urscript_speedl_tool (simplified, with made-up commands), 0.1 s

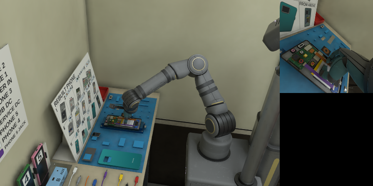R -41 904 1062, -15 98 -11, 16 14 98, 3, tips 15 28 88, 16 50 86, 6 37 61. Base. Camera 928, 2 57 82, 100 -3 0

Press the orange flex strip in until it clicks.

speedl(in_tool([0.007, -0.001, -0.052, 0.00, 0.00, 0.00]), a=5)
rq_move(255)
set_thumb([0.000, 0.000, 0.000])
set_index([0.000, 0.000, 0.000])
set_middle([0.000, 0.001, -0.010])
set_base([0.000, 0.000, 0.00])
